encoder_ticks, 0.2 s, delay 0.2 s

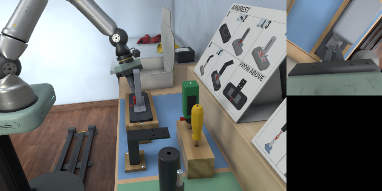R joints -44 35 -47 116 19 28 39, 539 -6 88, 22 -26 -94, -76 -65 0, 9. Torso joints 429. Camera 534 -879 485, 4 90 -44, 99 -8 -7
1548,2451,1517,3367,2268,2361,2489,9,429

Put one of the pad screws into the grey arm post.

1567,2472,1532,3345,2278,2361,2488,0,429
